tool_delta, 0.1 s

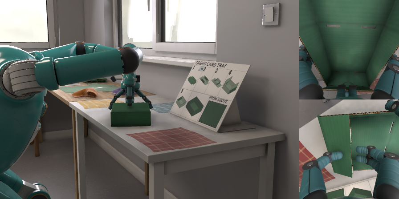R -89 281 1506, -1 100 3, -4 -3 100, 29, tips 0 -23 129, 12 23 131, -12 23 130. L -93 319 1607, -1 99 -14, 100 1 4, 126, tips 0 97 131, 12 -95 133, -12 -93 135. Base. Camera 365, 0 17 99, 100 1 0

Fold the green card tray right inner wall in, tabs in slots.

R500502505497500500501t500500501i500500500m500500500 L500500501500500500500t500498501i500502502m500501501 B500500500
